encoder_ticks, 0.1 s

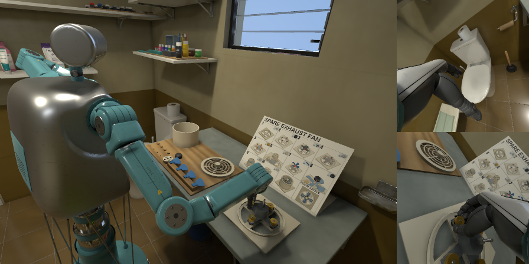R joints 1 48 26 89 67 -73 -36, 418 -536 46, -1 0 -100, 96 28 -1, 25, tips 15 27 124, 23 66 125, 7 66 125. L joints 28 112 -45 136 45 -48 86, 365 446 157, 0 0 -100, -91 -42 0, 96, tips 15 12 123, 21 -106 124, 4 -106 125. Torso joints 316. Base. Camera -194 -767 627, 69 59 -42, 66 -75 4
2059,2590,2345,3061,2811,1222,1642,25,15,27,124,23,66,125,7,66,125,2366,3321,1539,3597,2565,1499,3023,96,15,12,123,21,-106,124,4,-106,125,316,0,0,2048

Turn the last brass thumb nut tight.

2174,2641,2259,2897,2959,1115,1320,20,16,32,124,23,65,125,6,65,125,2365,3319,1539,3596,2564,1498,3023,96,15,12,123,21,-106,124,4,-106,125,317,0,0,2048
